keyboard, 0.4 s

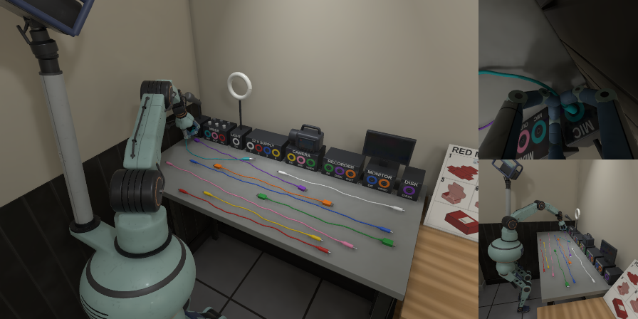R -286 754 1415, 13 94 33, 14 -34 93, 2, tips 0 -4 130, 10 6 130, -12 0 131. Base. Camera 786, -2 54 84, 100 4 0

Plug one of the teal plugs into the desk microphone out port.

> z21 thumb 0 -4 0 index 3 3 1 middle -2 3 2
